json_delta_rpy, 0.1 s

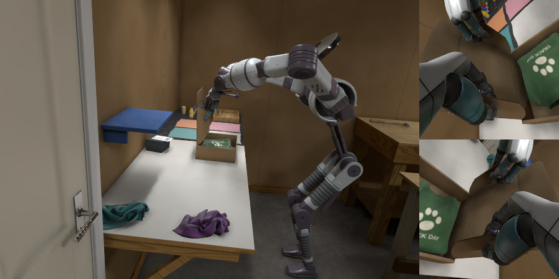R 748 -48 1099, 33 -10 -94, 30 95 0, 6, tips 20 42 153, 29 68 154, 6 68 154. L 752 180 1098, 34 10 -94, -29 96 0, 6, tips 22 -42 154, 30 -67 154, 6 -69 153. Base. Camera 645 1820 1509, 4 -95 -32, -100 -7 7

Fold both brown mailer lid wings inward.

{"right": {"position": {"x": -0.4, "y": -0.7, "z": 0.2}, "rotation": {"roll": -0.1, "pitch": 0.0, "yaw": 1.1}, "grip": 0.20, "thumb": {"thumb_x": 0.5, "thumb_y": -5.5, "thumb_z": 0.2}, "index": {"index_x": 0.0, "index_y": 4.5, "index_z": 0.5}, "middle": {"middle_x": 0.0, "middle_y": 4.6, "middle_z": 0.5}}, "left": {"position": {"x": -0.6, "y": 1.1, "z": -0.2}, "rotation": {"roll": 0.0, "pitch": 0.0, "yaw": -1.2}, "grip": 0.20, "thumb": {"thumb_x": -0.2, "thumb_y": 4.5, "thumb_z": -0.2}, "index": {"index_x": 0.0, "index_y": -4.5, "index_z": -0.1}, "middle": {"middle_x": 0.0, "middle_y": -5.0, "middle_z": 0.5}}}
